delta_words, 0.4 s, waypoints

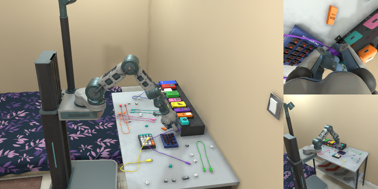R 237 1071 1581, 45 88 15, 86 -47 21, 0, tips 0 21 128, 17 0 162, 0 -19 96, -12 0 160. Base. Camera 1115, 1 46 89, 100 -2 0

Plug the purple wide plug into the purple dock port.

R right 5 up 2 away 1 tipleft 1t500506493i483500493m500495502r515500493 B500500500
